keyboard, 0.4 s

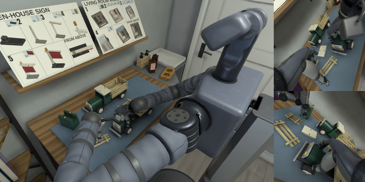R -50 736 624, 2 100 2, -77 0 64, 67, tips 15 6 124, 24 88 126, 6 88 126, -10 41 66, -22 39 59. L -159 671 503, 0 100 0, 23 0 -97, 71, tips 15 12 123, 16 -105 124, 6 -45 76, -10 -40 66, -21 -40 59. Base. Camera 820, 3 63 78, 100 -5 0

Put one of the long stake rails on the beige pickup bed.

R> r7 L> a7 f6 s1 q2 x20 thumb 0 -13 1 index -1 14 2
